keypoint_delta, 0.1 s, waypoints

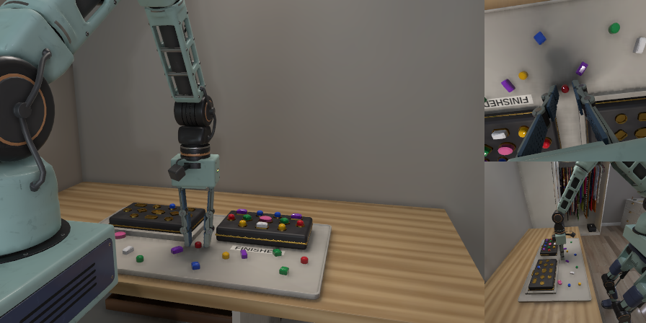R -101 382 915, 0 100 0, -99 0 12, 30. Base. Camera 417, 0 23 97, 100 0 0

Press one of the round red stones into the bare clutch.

R500501500471499505530499498 B500500500
